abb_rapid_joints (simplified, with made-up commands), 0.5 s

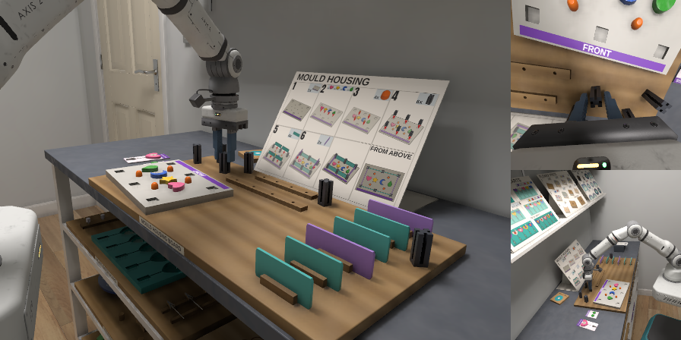R joints -36 46 80 0 54 8, 573 376 63, 0 0 -100, -48 88 0, 30. Torso joints 449. Camera 241 -497 305, 41 86 -29, 90 -43 2
MoveAbsJ [-36.3,45.7,80.0,-0.1,54.2,7.7], v10, fine, tool0;
g_MoveTo 30.4;
Set_torso [448.7];

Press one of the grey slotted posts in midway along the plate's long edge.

g_MoveTo 0.4;
